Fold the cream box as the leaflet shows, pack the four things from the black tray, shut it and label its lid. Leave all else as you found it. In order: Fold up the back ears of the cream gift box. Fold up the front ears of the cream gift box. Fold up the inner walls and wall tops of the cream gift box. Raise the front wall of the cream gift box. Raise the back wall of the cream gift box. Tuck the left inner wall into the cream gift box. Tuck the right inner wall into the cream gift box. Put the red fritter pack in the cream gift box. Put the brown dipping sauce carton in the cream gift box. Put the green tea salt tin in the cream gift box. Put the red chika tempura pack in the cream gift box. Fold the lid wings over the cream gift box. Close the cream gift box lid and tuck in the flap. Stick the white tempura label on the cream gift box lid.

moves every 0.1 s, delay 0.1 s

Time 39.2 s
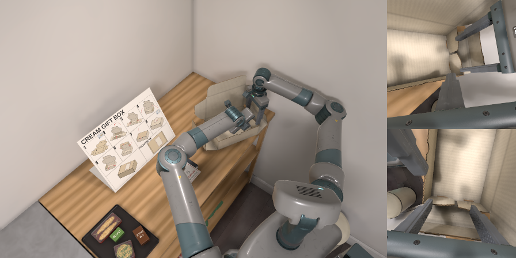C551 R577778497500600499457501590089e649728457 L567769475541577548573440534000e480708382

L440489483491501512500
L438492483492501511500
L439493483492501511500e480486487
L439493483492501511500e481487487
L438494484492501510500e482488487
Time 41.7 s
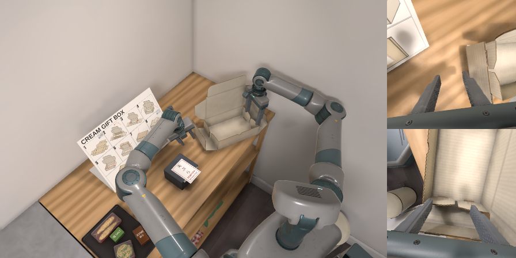C551 R577778497500600499457501590089e649728457 L492783462524593528585466540052e447716364

L536479522517494490500
L538476525520492488500
L539479528522490490500e498501498
L539485529521489495500
L537493526517490503500
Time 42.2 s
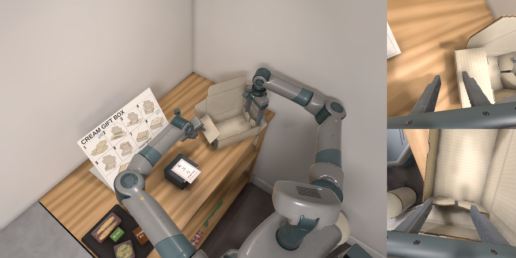C551 R577778497500600499457501590089e649728457 L508778473532579553575445536052e445718363

L533500524513490512500
L526507522509490522500
L518510520506490529500
L509513517504492534500e566484535
L501516514502493536500e566487530
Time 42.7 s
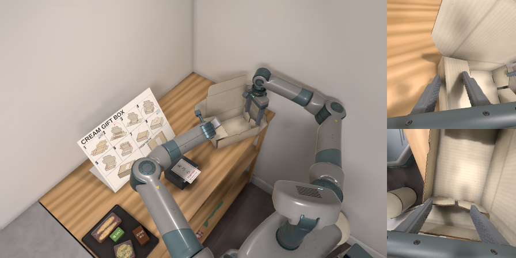C551 R577778497500600499457501590089e649728457 L521778483508571570581454537052e461713374

L494520512502495536500e562495525
L489523511502497532500e549512520
L483522507502498524500e526523512
L480518503502499514500e505525505
L484512500501499507500e498516501
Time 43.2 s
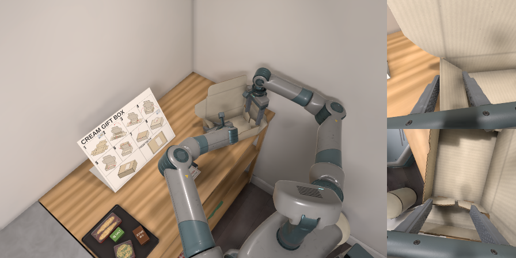C551 R577778497500600498457501590089e649728457 L519787488470563572591495542052e484713384

L491506500
hold
hold
hold
hold
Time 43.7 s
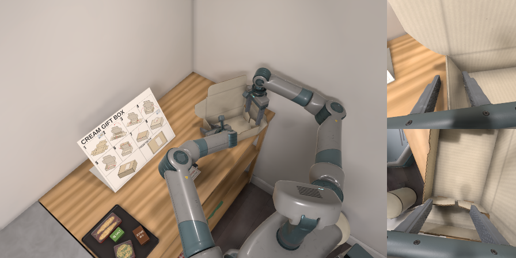C551 R577778497500600499457501590089e649728457 L516789489466560573591500542052e483716385

L497505500499499500460
L498509500498499499460
R501511500 L496508500498499500467
R501508500
R501505500
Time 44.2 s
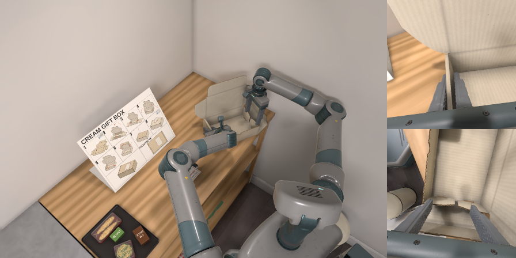C551 R577778497500600499457501590089e649728457 L516791488467561572591500542013e482717384

R501503500
L497507502502499501497
L497512503505499502500e502518502
R500503499 L496516504507498503500e502527502
L496519505507499504500e503532503
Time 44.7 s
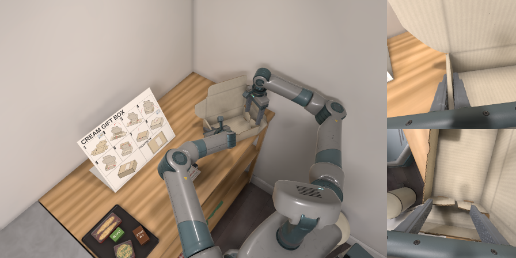C551 R577778497500600499457501591089e649728457 L516791489467560573591500541010e482718384

L496520505507499504500
hold
R500504502
hold
hold
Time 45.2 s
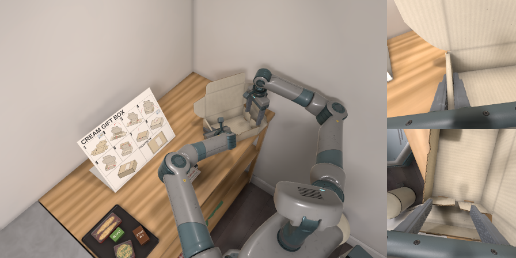C551 R577778496500600500457500590090e650728456 L515792489467559573591500542010e481722384

hold
hold
hold
hold
R501488502500500500462 L498510502502498501500
